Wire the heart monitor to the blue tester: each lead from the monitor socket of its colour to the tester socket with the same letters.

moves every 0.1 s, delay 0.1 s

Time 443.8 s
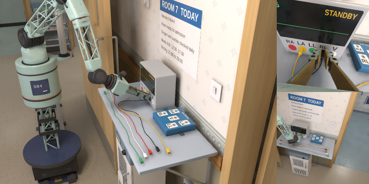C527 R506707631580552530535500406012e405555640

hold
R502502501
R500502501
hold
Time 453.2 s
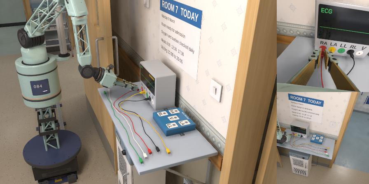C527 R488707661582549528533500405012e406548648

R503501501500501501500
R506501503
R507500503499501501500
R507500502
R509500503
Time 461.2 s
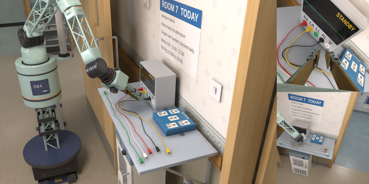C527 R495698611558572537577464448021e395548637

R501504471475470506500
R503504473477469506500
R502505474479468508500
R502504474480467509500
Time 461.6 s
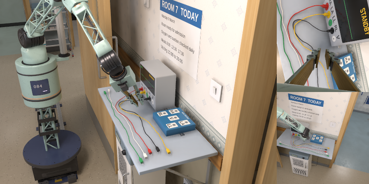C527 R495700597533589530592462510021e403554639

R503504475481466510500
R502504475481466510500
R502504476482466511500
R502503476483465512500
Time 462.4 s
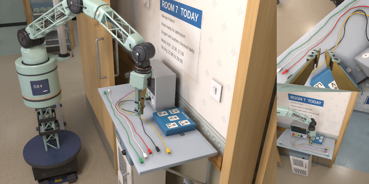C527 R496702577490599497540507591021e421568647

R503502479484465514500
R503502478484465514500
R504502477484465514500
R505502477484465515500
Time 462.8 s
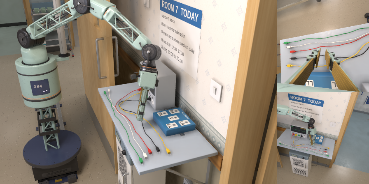C527 R497703565481591463478532592021e428570656

R504501475484465515500
R505501474485466515500
R505502473486467515500
R506503471486469516500
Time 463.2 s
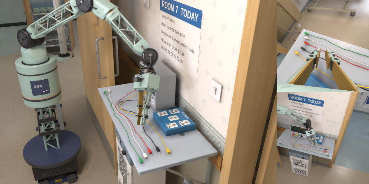C527 R499703554488577437429538560021e430569658

R506502467486469517500
R507502465486470518500
R507503463487471518500
R508504463487472516500
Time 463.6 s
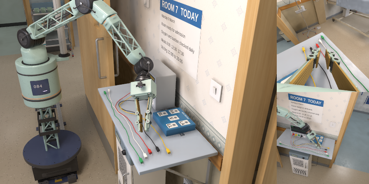C527 R502704539502561421404522515021e428573653

R507507465489474513500
R507508470491476510500
R505511478494482506500
R503513486496488503500
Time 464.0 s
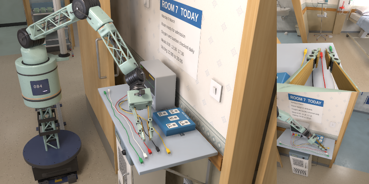C527 R505706525518552417402503481021e425576646

R503509493498493501500
hold
R500500500
hold
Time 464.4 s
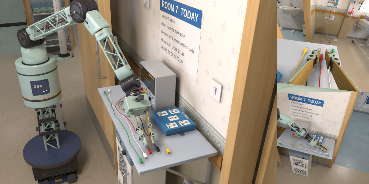C527 R506709521526550417405499470021e423579642

hold
hold
hold
R501509499
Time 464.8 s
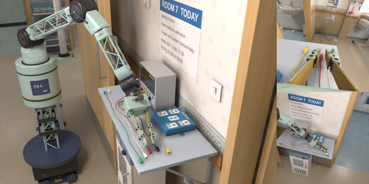C527 R506709521526550417405500470021e423579642

R502517498
R501518498
R500510500
R500503500
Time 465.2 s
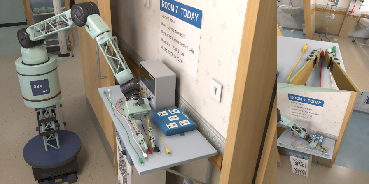C527 R506715521526550417405500470021e425584640

hold
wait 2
R500500500500500500479
hold
hold
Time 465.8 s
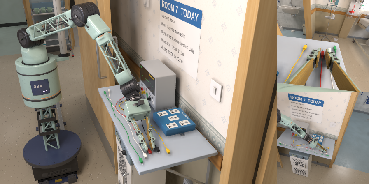C527 R506716521526550417405500470020e425584640

hold
hold
hold
R500499501
R501492506502501499500
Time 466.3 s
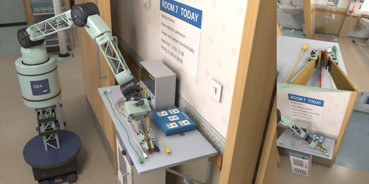C527 R506716521526550417405500470012e425584640

R503484511504503498500
R505479518508506497500
R509481522511509497500
R511482523512510497500
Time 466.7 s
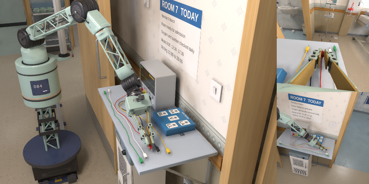C527 R508710525525554419404505474012e424578644

R511485523513509496500
R510486522512509496500
R511487523512509496500
R512489523513509496500
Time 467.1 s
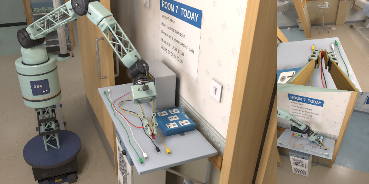C527 R512702536516567428401515491012e425569652

R511489521513508496500
R511490522513508496500
R513491523514508495500
R514492524516508495500
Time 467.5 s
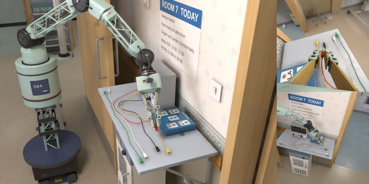C527 R517697546512579439403521508012e426567655

R514493525517508495500
R516494527519508495500
R518495529521508494500
R519496531524508493500
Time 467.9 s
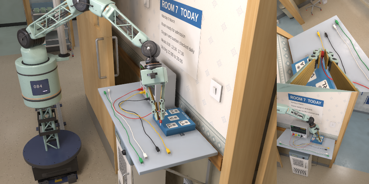C527 R524694558511591459406523526012e426569654

R521497532525509492500
R522498533527508492500
R522501532527507492500
R521503531528507492500
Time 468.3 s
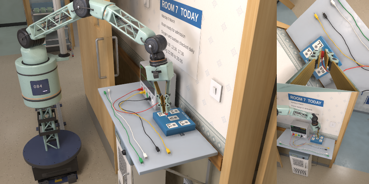C527 R532692572516598491414519547012e428580647

R521504532528508491500
R521507531527508491500
R519508528525507492500
R514513521520505494500
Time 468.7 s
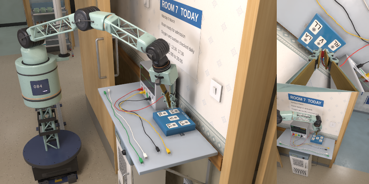C527 R541694586527593524422507562012e429597638

R509516513514503495500
R504511506508502497500
R501504501503501498500
hold
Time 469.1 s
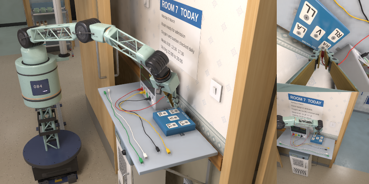C527 R545699591532587538425500566012e428606634

hold
hold
hold
hold
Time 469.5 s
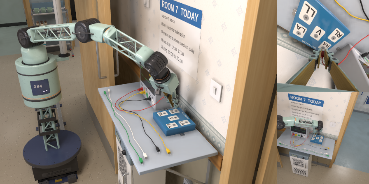C527 R545698591533587538425500566012e428605635

hold
hold
R500504500501500500500
R500508499502500500500
R500510499
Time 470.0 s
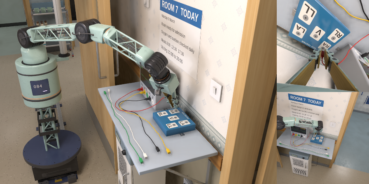C527 R545700591533586538425499566012e429608634

R500508500
R500509500
R500512500
R500514500
